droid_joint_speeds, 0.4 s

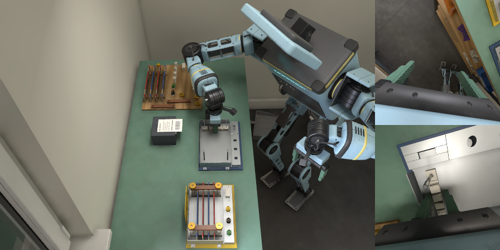R joints 108 43 -84 117 80 -92 -65, 449 -176 24, 0 0 -100, 67 74 0, 31. L joints 142 65 -92 118 106 -101 54, 429 317 201, 0 0 -100, 0 -100 0, 110. Torso joints 354. Base. Camera 1243 713 1445, -38 -53 -76, -76 64 -7

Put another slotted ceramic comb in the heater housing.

[0.15, 0.01, 0.04, 0.03, 0.16, -0.08, 0.02, 0.72, 0.00, 0.00, 0.00, 0.00, 0.00, 0.00, 0.00, 0.00, 0.000, 0.000, 0.000, 0.000]
